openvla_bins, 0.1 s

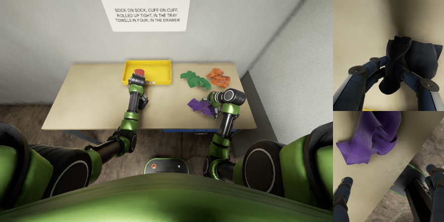R 275 -13 792, 0 45 89, 61 71 -36, 126, tips 0 -75 145, 12 74 147, -12 74 146. L -176 -72 913, 25 51 82, -91 -18 39, 4, tips 0 14 145, 12 -7 149, -12 -8 148. Base. Head 0 63. Camera 1674, 0 -45 -89

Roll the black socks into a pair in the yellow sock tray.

128 128 128 128 128 128 255 128 128 128 128 128 128 128 128 128 125 127 128 124 137 122 0 128 128 128 128 128 128 128 128 128 128 128 128 128 128
